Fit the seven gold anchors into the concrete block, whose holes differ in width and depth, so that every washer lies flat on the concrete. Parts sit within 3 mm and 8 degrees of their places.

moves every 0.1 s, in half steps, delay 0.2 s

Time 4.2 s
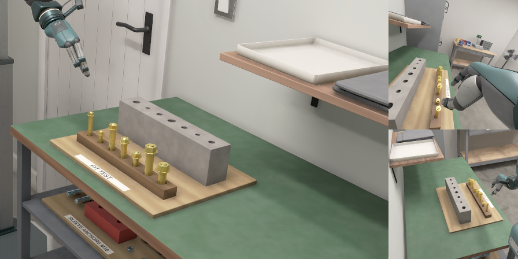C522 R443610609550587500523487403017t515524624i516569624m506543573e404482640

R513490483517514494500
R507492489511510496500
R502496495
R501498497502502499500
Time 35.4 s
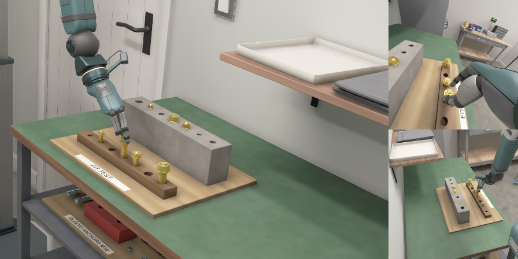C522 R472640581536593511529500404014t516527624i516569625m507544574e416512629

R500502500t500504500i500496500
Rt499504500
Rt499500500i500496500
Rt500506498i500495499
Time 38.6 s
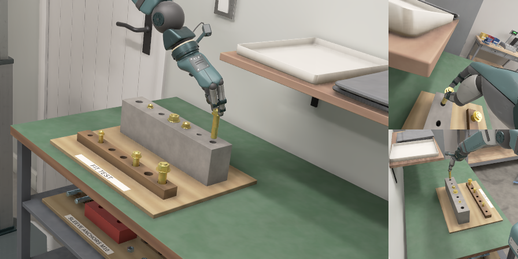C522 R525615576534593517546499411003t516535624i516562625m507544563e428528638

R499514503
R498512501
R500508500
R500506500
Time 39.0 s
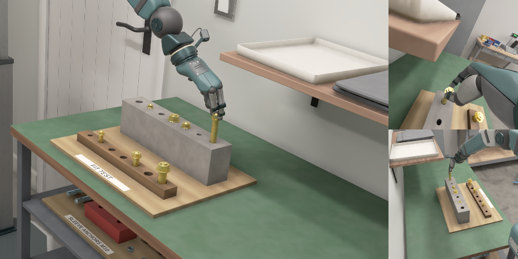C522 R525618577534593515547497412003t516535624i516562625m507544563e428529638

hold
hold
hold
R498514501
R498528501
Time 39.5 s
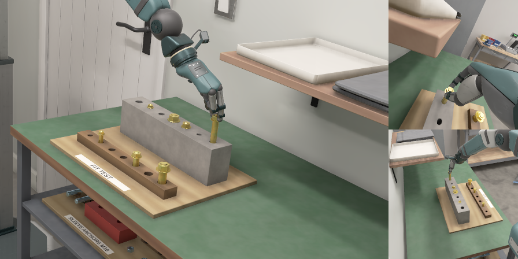C522 R525619577534593515547497412003t516535624i516562625m507544563e428530638

R498538501
R498540501t504530486m500501499
R500538500
R500538500
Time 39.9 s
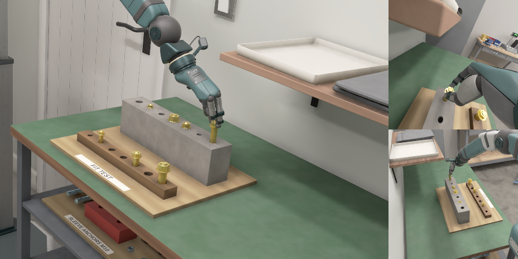C522 R524625577534593515547497412003t516535624i516562625m507544563e428535638

R498538501
R498538501
R498540501
R499538503
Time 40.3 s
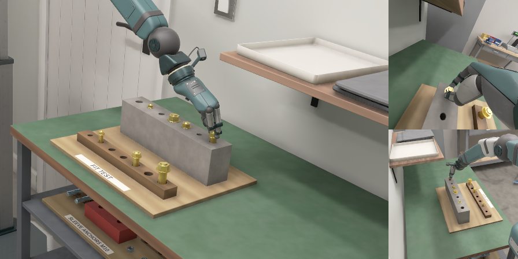C522 R524630577534593515547497412004t517535624i516562625m507545562e428540638

R499532503
R501538502
hold
R498538501
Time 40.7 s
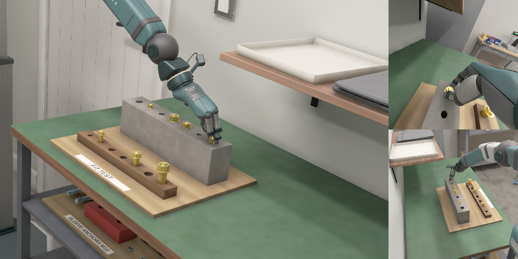C522 R524633577535593515547496412003t519535623i517562625m507545562e428546639

hold
hold
hold
hold
hold
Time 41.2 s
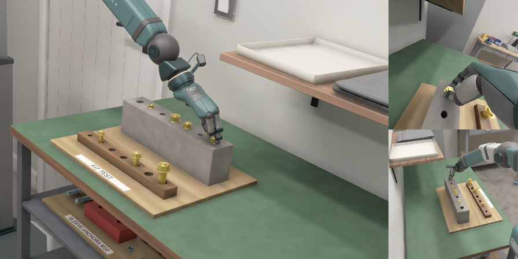C522 R525633577535593515547496412003t519535623i517562625m507545562e428547639

R496520501t500519493i502481493
R496506499t500503499i500497499
R497500499t500498500i500502500
R497492499t500497500i501504500
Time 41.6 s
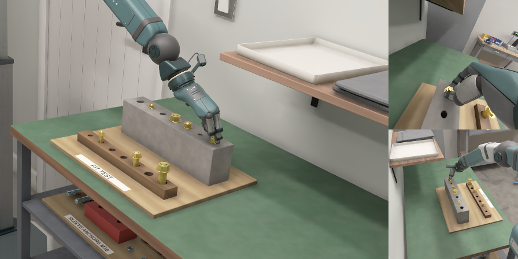C522 R525633577534593515547497412004t519535624i516563625m507545562e428545638

R495472498t499491500i500508500m500499502
R488452489502504499500t498484500i500513500m500499506
R462454469502514495500t497488500i499508500
R436470448505522490500m500500506
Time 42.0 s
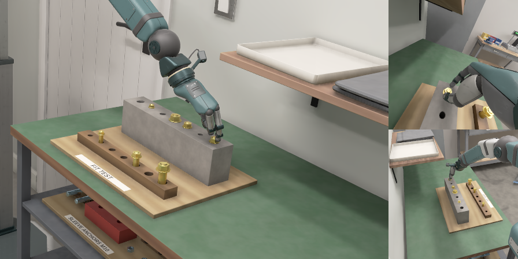C522 R524629576534593515547497412013t518529624i517569625m507544563e428541638

R423486437508528487500i499499500m499500506
R423498437509530484500m499500505
R425510441507532483500m500500504
R425520441506530481500m500500502
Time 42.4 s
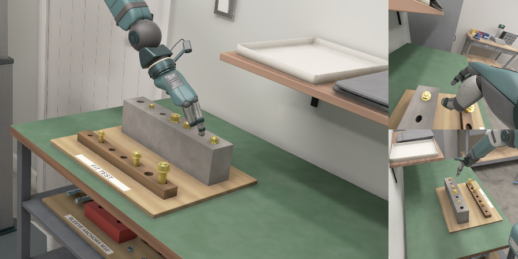C522 R512624566543589513532498405025t516519624i516575625m506544571e424528634

R436544450505526484500t499500501
R451566462504520488500
R471566478502512493500
R488546489
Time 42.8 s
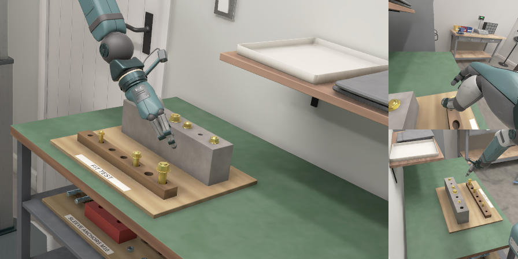C522 R499630555556583507512500401025t516519624i515574625m506544574e418528628

R495522498499502498500
R497506499
hold
hold
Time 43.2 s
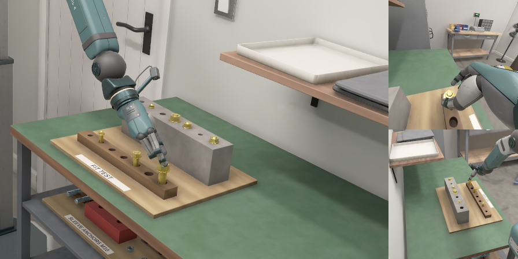C522 R496638553558581505508500400025t515519625i515574625m506544574e417536626

hold
R499510498t500506500i500496500
R501520496
R501522496t500506500i500496500
R501518497t500505500i500496500
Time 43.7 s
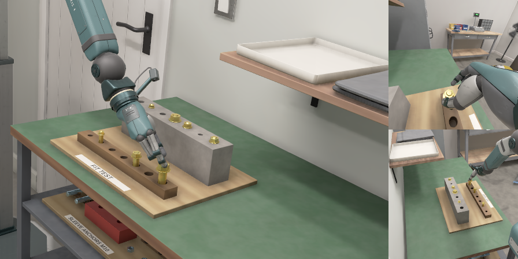C522 R496640553558581505508500400020t515523625i516572625m506544574e417539626

R500510500t500505500i500496500
R500506500t500505500i500496500
Rt500505500i500496500
Rt500505500i500496500
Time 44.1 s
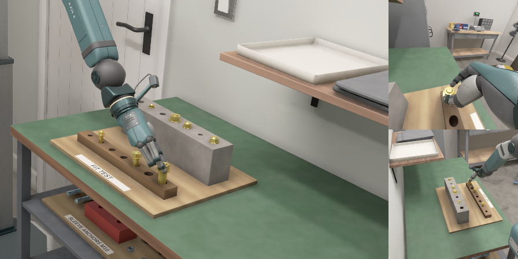C522 R496642552558581505508500400013t515528625i516568625m506544574e417542626

Rt499500500i500496500
Rt500507498i500494499
Rt501521492i502481493m500500498
Rt504534485i505470487m500500497
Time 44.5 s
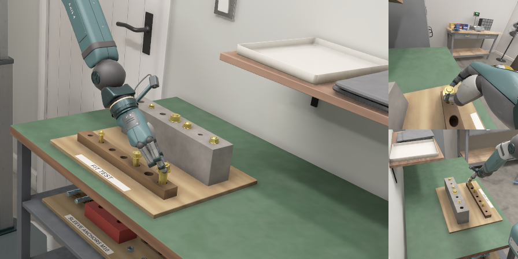C522 R496643552558581505508500400010t515529625i516565626m506544574e417542626

Rt504537482i506467483m500500497
R500496500t504536483i507465483m500500497
R500484500m500500497
R500466500m500500497
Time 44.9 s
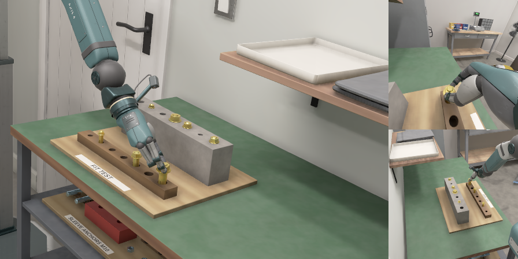C522 R496643552558581505508500400006t516533624i516565626m506544571e417542626

R499440503m500500497
R498416507
R495406523500498500500t503534483i507464482m500500497
R490408544500496500500
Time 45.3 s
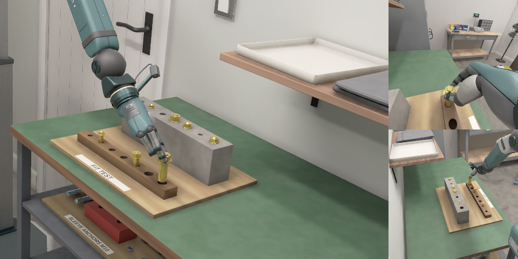C522 R496631553558581505508500400006t516533624i515565625m506544567e417530626

R484424569500494500500t503534484m500500497
R481442587501492502500
R479464598501492502500
R477478605500490500500m500501498
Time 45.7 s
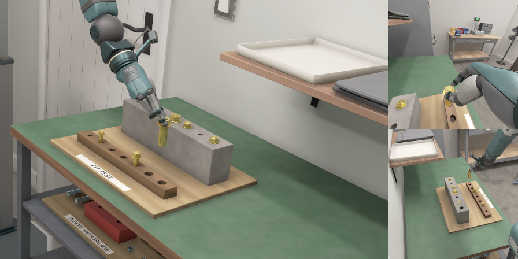C522 R493617563558581506511500401006t516533624i515565626m506544564e416513629

R476490610500490500500
R478496609503490501500
R479498611503488501500
R478500609500488500500
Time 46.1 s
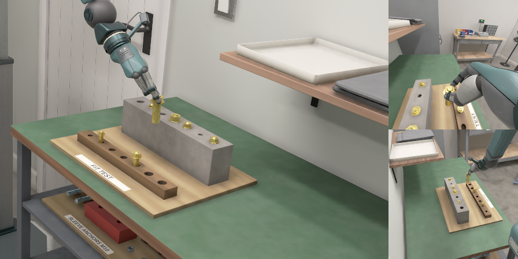C522 R488613584558581510518499402007t516533624i515565626m506545562e415498637

R476502610500486500500
R476502610501486502500
R478500609503486501500
R478500609502486499500
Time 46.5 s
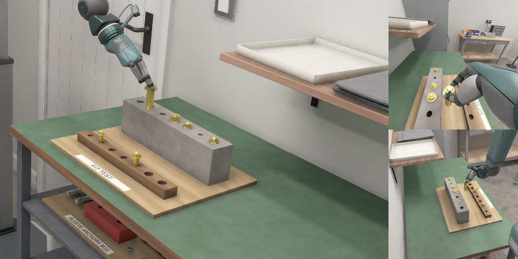C522 R482613608556581515527499404007t516533624i515565626m506545562e417490646

R480504602500484500500
R483510591500486500500
R488518563500490500500
R495522535
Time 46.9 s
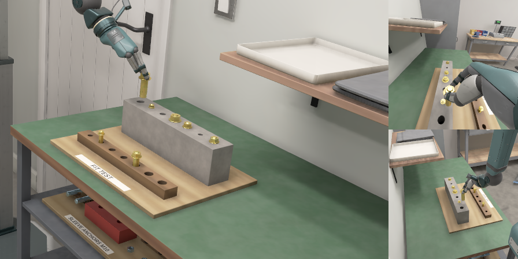C522 R478613627554581521536499407007t516533624i515565626m506545562e418487652

R500516513
R500506506503500501500
hold
R501498502500500500500
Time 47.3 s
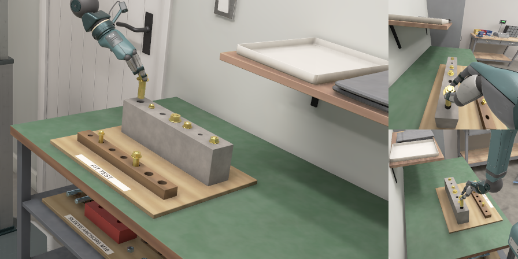C522 R477617633554581523539500408007t516533624i515565626m506545562e421489654

hold
hold
hold
hold
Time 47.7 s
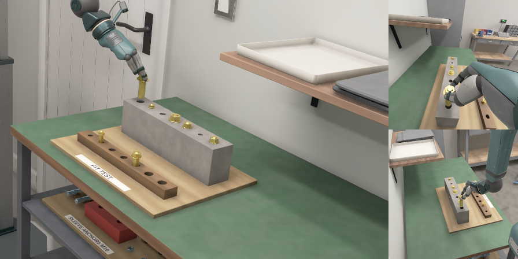C522 R477617634554581523539500408007t516533624i515565626m506545562e422489654

R497506503493496498500
R496512506490492495500t502533484i507464481
R496514506492494496500
R497512503497498499500
R498510501
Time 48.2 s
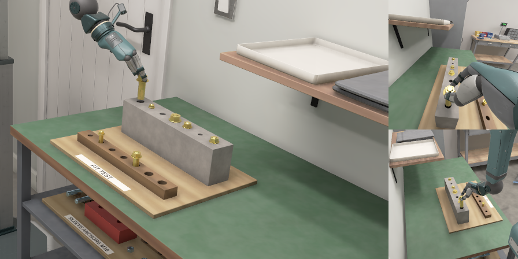C522 R477618634554581521541496409007t516533624i515565625m506545562e423491654

R498510501
R500506500
hold
hold
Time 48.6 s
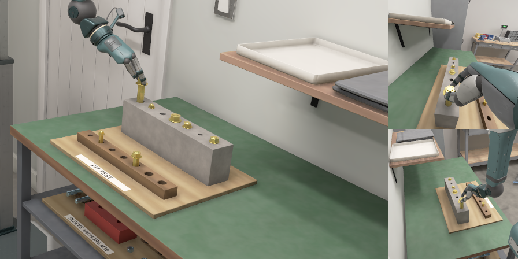C522 R476620634555581521542495409007t516533624i515565625m506545562e424493653

R498516501
R498528501
R498538501
R498540501
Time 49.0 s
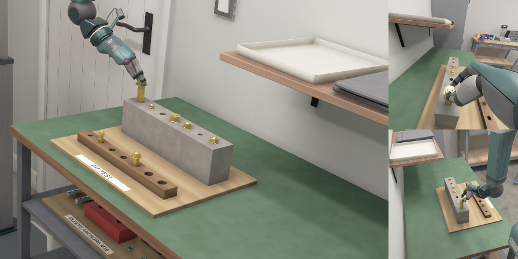C522 R476621634555581521542494409007t516534624i515565625m506545562e425495653

R498540501
R498540501
R498540501t501533485
R498538501
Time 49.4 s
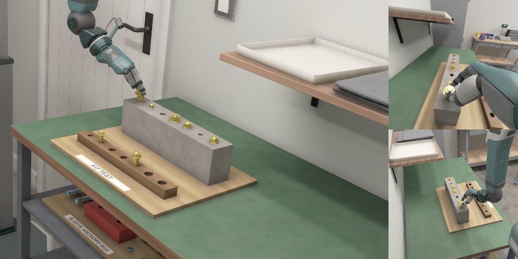C522 R476628634555581520542494409006t516534624i515565625m506545562e427501651

R498532501
R498526501t503535483i507465483
R498526501
R498526501
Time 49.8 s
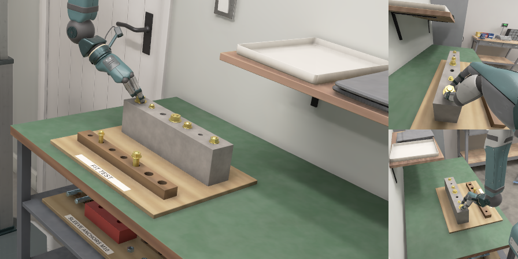C522 R476633634556581520542494409006t518534624i515565626m506545562e430507650

hold
hold
R497514499t500526489i504472489
R497504499t500509497i501490497
